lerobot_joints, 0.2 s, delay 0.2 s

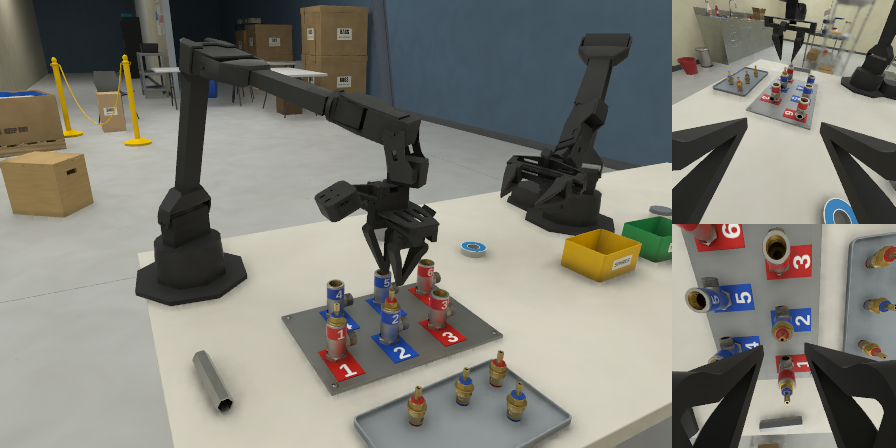R joints 40 15 89 -1 77 124, 385 -199 127, -1 -2 -100, 99 10 -1, 37. L joints 53 -15 147 142 23 34, 251 132 159, 34 -86 -37, -92 -39 6, 66. Camera 918 -468 440, -88 30 -37, 33 95 0
{"right_j1.pos": 40.2, "right_j2.pos": 15.2, "right_j3.pos": 88.5, "right_j4.pos": -0.8, "right_j5.pos": 77.3, "right_j6.pos": 124.3, "right_grip.pos": 56, "left_j1.pos": 53.0, "left_j2.pos": -15.5, "left_j3.pos": 146.8, "left_j4.pos": 141.5, "left_j5.pos": 23.5, "left_j6.pos": 33.7, "left_grip.pos": 100}

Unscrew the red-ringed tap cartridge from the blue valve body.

{"right_j1.pos": 40.2, "right_j2.pos": 15.3, "right_j3.pos": 89.0, "right_j4.pos": -0.8, "right_j5.pos": 76.6, "right_j6.pos": 124.3, "right_grip.pos": 56, "left_j1.pos": 53.0, "left_j2.pos": -15.5, "left_j3.pos": 146.8, "left_j4.pos": 141.5, "left_j5.pos": 23.5, "left_j6.pos": 33.7, "left_grip.pos": 100}
